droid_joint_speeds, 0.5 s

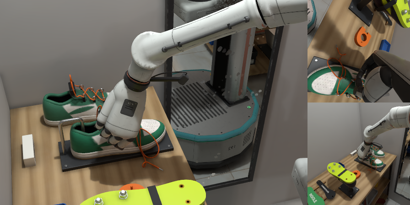R joints 18 22 98 -154 -47 81, 664 -198 91, 26 -57 -78, 28 82 -50, 0, tips 24 57 155, 26 75 158, 9 61 105, -14 57 94, -31 56 85. Torso joints 495. Base. Camera 624 727 918, -5 -78 -62, -100 6 0

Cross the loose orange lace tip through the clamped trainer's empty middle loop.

[-0.04, 0.05, -0.12, 0.09, -0.06, 0.36, 1.00, 0.002, 0.011, -0.005, 0.003, -0.007, -0.005, 0.000, 0.000, -0.011, 0.000, 0.000, -0.008, 0.001, 0.002, -0.006, 0.000, 0.000, 0.000, 0.000]
